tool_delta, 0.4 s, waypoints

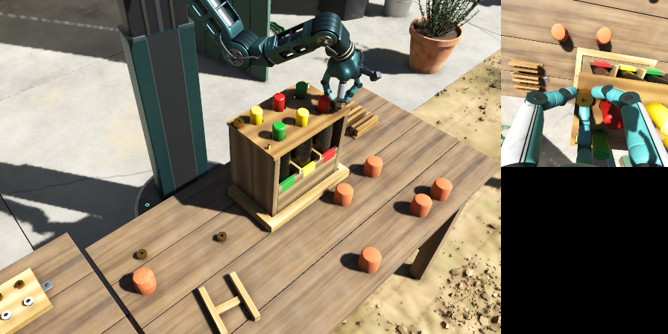R 251 746 988, 0 100 0, -94 0 -34, 26, tips 0 -21 151, 19 11 152, -18 10 152. Base. Camera 1037, 0 72 70, 100 0 0

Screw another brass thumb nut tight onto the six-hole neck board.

R501499500500500455482t500509497i488493494m513493494 B500500500
